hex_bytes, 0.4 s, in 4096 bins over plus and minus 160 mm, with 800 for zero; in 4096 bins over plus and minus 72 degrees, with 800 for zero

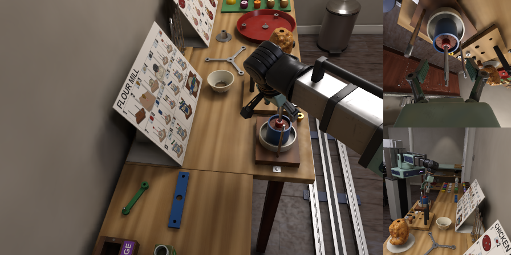R 190 617 568, 32 92 22, -58 0 82, 82. Camera 779, -8 76 64, 99 11 0

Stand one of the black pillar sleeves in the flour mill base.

5D4AD961A7F98BD802244
